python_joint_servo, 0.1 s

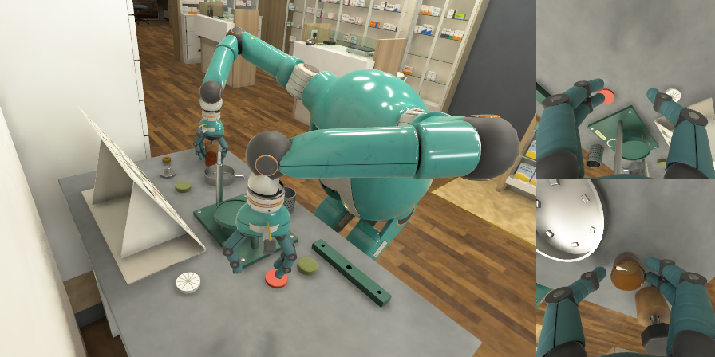R joints 128 99 -115 130 -88 66 -75, 392 -322 34, 0 0 -100, 61 -79 0, 53, tips 0 -36 145, 12 34 146, -12 34 146. L joints 132 78 -104 93 -70 79 12, 549 290 133, 0 -1 -100, 90 -44 1, 59, tips 0 39 145, 12 -37 147, -12 -37 147. Torso joints 377. Base. Camera 787 655 590, -47 -71 -52, -86 51 8
right.servo_j([2.236, 1.727, -2.006, 2.263, -1.530, 1.153, -1.302])
right.gripper.move(0.053)
right.move_thumb(0.000, -0.036, 0.145)
right.move_index(0.012, 0.034, 0.146)
right.move_middle(-0.012, 0.034, 0.146)
left.servo_j([2.304, 1.359, -1.814, 1.632, -1.224, 1.386, 0.216])
left.gripper.move(0.059)
left.move_thumb(0.000, 0.039, 0.145)
left.move_index(0.012, -0.037, 0.147)
left.move_middle(-0.012, -0.037, 0.147)
torso.move(0.377)
base.move(0.000, 0.000, 0.000)

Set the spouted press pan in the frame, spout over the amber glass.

right.servo_j([2.238, 1.728, -2.004, 2.262, -1.528, 1.155, -1.303])
right.gripper.move(0.044)
right.move_thumb(0.000, -0.031, 0.145)
right.move_index(0.012, 0.029, 0.146)
right.move_middle(-0.012, 0.029, 0.146)
left.servo_j([2.281, 1.300, -1.809, 1.593, -1.225, 1.366, 0.231])
left.gripper.move(0.060)
left.move_index(0.012, -0.038, 0.147)
left.move_middle(-0.012, -0.038, 0.147)
